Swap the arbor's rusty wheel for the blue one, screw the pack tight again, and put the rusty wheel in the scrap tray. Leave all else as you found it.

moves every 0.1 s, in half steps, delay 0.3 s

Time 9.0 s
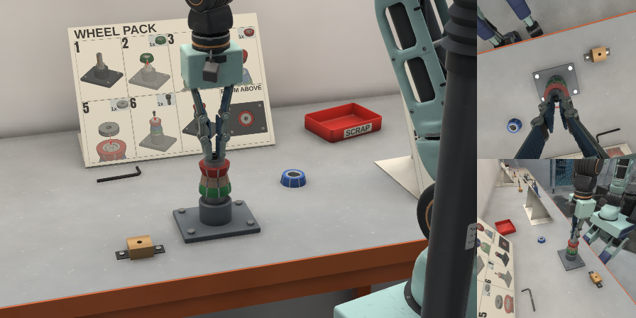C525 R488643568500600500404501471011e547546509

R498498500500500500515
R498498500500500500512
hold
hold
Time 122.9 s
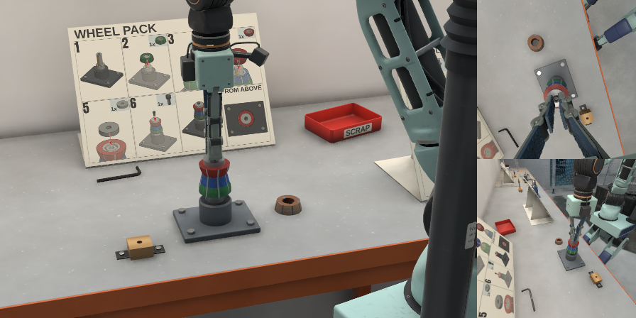C525 R488643568500600500509500400011e539547501

hold
R502500500500500500514
R502500500500500500512
hold
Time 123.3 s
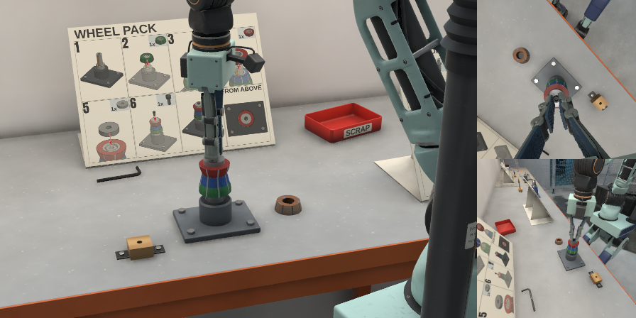C525 R488643568500600500476500403011e538547500

hold
R498500500500496500500
R500500500500472500500
R500500500500442498500
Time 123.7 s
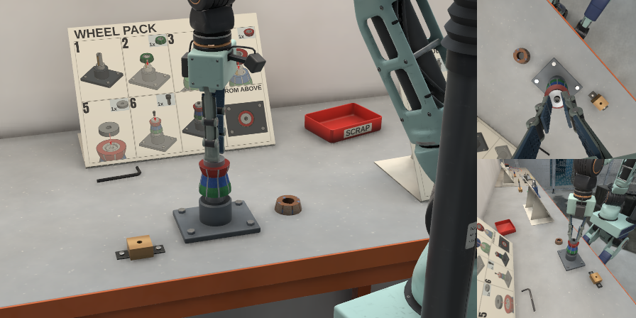C525 R488643568500600500475500403023e538547500

R500500500500416498500
R500500500500396500500
R500500500500388500500
R500500500500388498500
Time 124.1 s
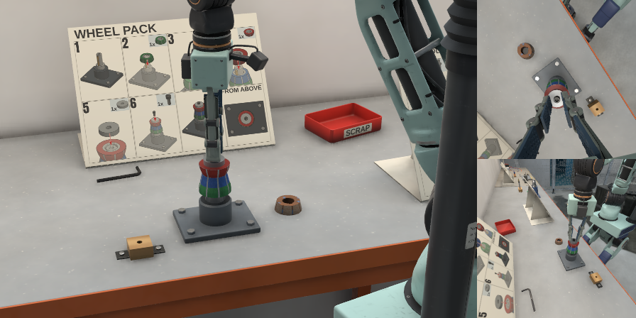C525 R488643568500600500497500400023e539547501

R500500500500390498500
R500500500498388500500
R500500500498388500500
R500500500500388498500e505500505
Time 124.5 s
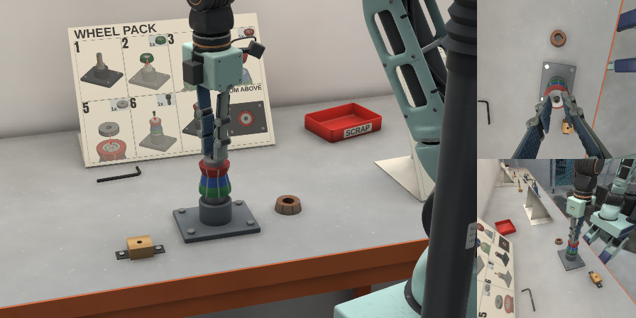C525 R488643568500600501570500428023e542546504

R500500500500390498500
R500500498500388500500
R500500500500388500500
R500500500500386498500
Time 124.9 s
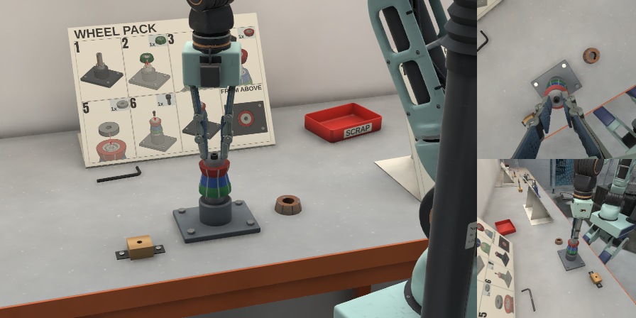C525 R488643568500600500600500504023e544546506

R500500502500390498500
R500500500498388500500
R500500500500388500500
R500500500500390498500
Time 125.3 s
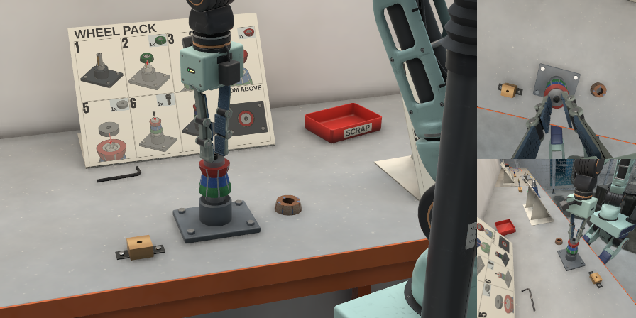C525 R488643568500600500563499578023e546546508

R500500500500388498500
R500500500500388500500
R500500500500388500500
R500500500500390498500
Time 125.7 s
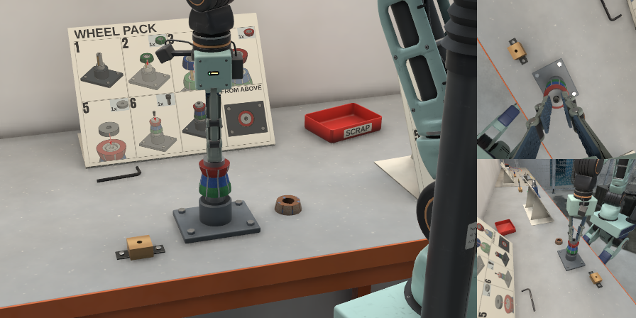C525 R488643568500600500483500599023e548546510

R500500500500390498500
R500500500500392500500
R500500500500400500500
R500500500500414500477
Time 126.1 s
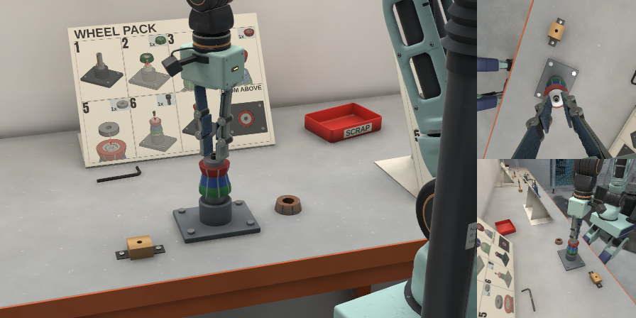C525 R488643568500600500415500552023e551546513

R500500500500448500500
hold
hold
hold
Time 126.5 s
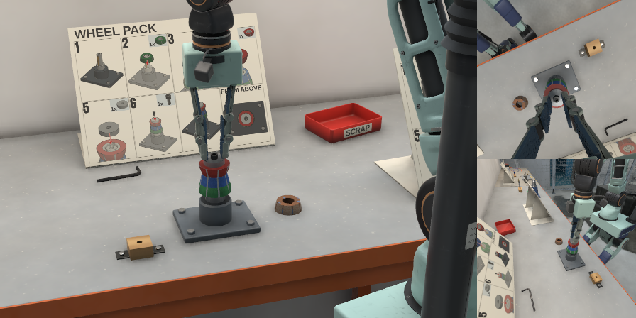C525 R488643568500600500402500480021e553546515

R500500500500528500500
R500500500500562500500
R500500500500590500500
R500500500500606500500e484498485
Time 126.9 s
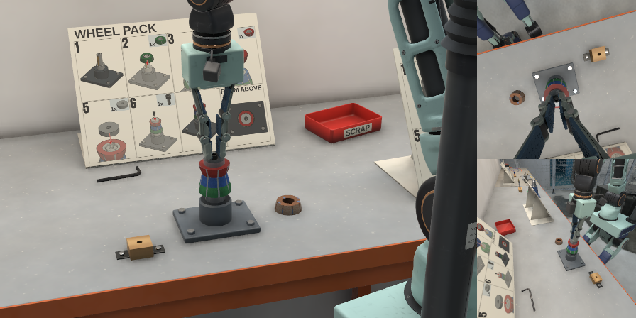C525 R488643568500600500404500472011e553546515

R500500500500614502500
R500500500500616502500
R500500500500616500500
R500500500500616500500
